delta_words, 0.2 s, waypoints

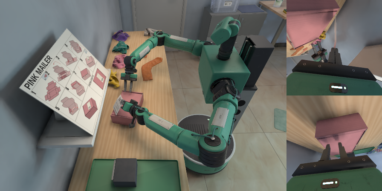R -153 820 904, -14 81 -57, 97 0 -23, 28. L -160 744 718, -59 24 77, -67 -69 -30, 0. Base. Camera 1734, -3 70 72, 100 5 0

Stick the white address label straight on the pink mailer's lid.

R right 1 tipaway 0 L right 7 down 1 away 22 cw 9 tipleft 1 B500500500
